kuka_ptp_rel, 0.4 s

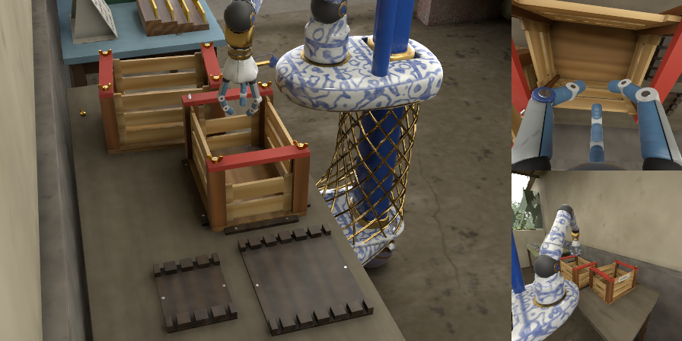R joints -35 32 14 84 -8 64 -16, 429 359 1045, 0 0 -100, 41 91 0, 40, tips 0 -28 147, 24 14 147, -24 14 146. Torso joints 579. Base. Camera 791 1823 1953, -21 -78 -59, -96 26 0

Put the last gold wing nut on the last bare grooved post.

PTP_REL {A1 11.08, A2 0.62, A3 6.14, A4 -1.13, A5 -3.71, A6 1.98, A7 -37.14}
GRIP(39.6)
